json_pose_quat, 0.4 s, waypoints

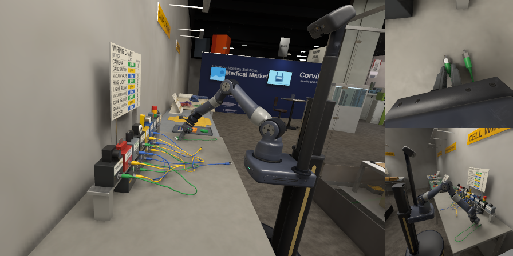R 590 -342 15, 48 13 -87, 28 -96 1, 13. Base. Camera 505 1039 474, 0 -97 -26, -100 -2 9
{"arm": {"position": [0.590, -0.342, 0.015], "rotation": [0.032, -0.956, -0.140, -0.255], "gripper": 0.013}, "base": [0.000, 0.000, 0.000]}

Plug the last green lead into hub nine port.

{"arm": {"position": [0.595, -0.322, 0.051], "rotation": [0.029, -0.958, -0.126, -0.255], "gripper": 0.000}}
